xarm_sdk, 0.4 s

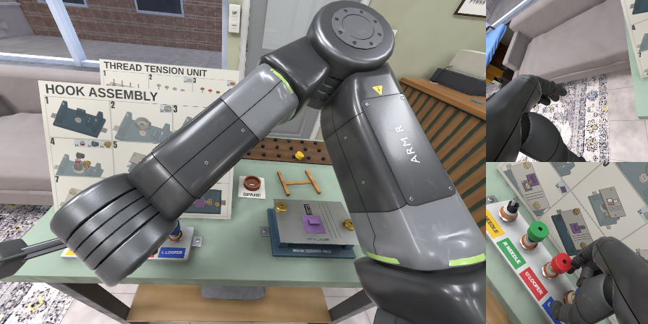R 380 5 65, 0 0 -100, 100 -9 0, 26, tips 15 21 124, 13 80 125, 6 43 74, -10 40 66, -21 39 60. L 419 370 312, 0 0 -100, -100 0 0, 96, tips 15 12 123, 21 -106 124, 4 -106 125, -13 -107 122, -28 -104 102. Base. Head -29 32. Camera 154 -42 415, 64 -41 -64, -48 -88 8
right.set_servo_cartesian([380.1, 4.8, 64.7, -179.8, 0.2, 84.9])
right.set_gripper_position(232)
right.move_thumb(15.1, 20.5, 124.3)
right.move_index(13.1, 79.9, 125.4)
right.move_middle(6.1, 43.5, 74.3)
right.move_ring(-9.9, 40.3, 66.2)
right.move_little(-21.0, 39.5, 59.7)
left.set_servo_cartesian([419.1, 370.1, 311.9, 179.8, 0.0, -89.9])
left.set_gripper_position(850)
left.move_thumb(15.1, 12.0, 123.1)
left.move_index(21.1, -105.7, 124.2)
left.move_middle(4.0, -106.2, 125.3)
left.move_ring(-12.5, -106.9, 121.5)
left.move_little(-28.1, -104.4, 102.2)
base.move(0.0, 0.0, 0.0)
head.move(-28.9, 32.1)

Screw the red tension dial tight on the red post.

right.set_servo_cartesian([371.2, 29.6, 65.2, -179.8, 0.1, 85.2])
right.set_gripper_position(187)
right.move_thumb(15.3, 21.5, 124.4)
right.move_index(15.9, 69.2, 124.6)
right.move_middle(6.1, 43.5, 74.4)
right.move_ring(-10.0, 40.5, 65.5)
right.move_little(-21.5, 39.5, 59.0)
left.set_servo_cartesian([417.2, 368.3, 313.1, 179.9, 0.1, -89.9])
base.move(-0.3, -0.3, 0.0)
